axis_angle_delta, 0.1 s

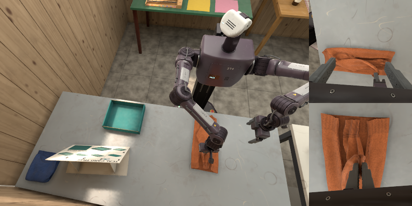R 544 -7 97, 1 1 -100, 14 -99 -1, 5. L 445 195 291, 0 -14 -99, 100 1 0, 100. Base. Camera 840 -258 1231, -46 -11 -88, -18 98 -3

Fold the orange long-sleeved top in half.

right position: 0.9 -0.6 -1.6; rotation: -0.20 0.25 -0.95 3.7; gripper: 0.4
left position: 0.0 0.0 0.0
base: 0.0 0.0 0.0
